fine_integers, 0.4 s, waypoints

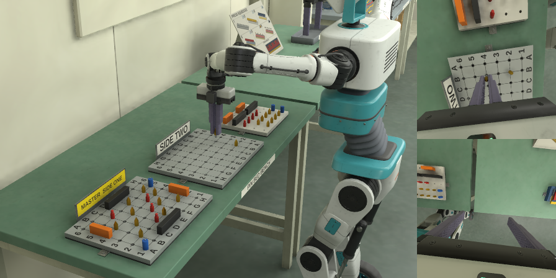R 360 -423 279, 0 0 -100, 0 -100 0, 128. L 457 249 44, 0 0 -100, -100 -5 0, 10. Base. Camera -422 1834 856, 45 -79 -42, -87 -50 -1
35971,-42269,27867,-31412,26,-13,12800,45718,24868,4369,22782,-21594,10,1045,0,0,0

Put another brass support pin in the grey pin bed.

35968,-42232,27875,-31412,30,-7,12800,45720,24866,3314,22724,-21632,-40,45,-54,1,2
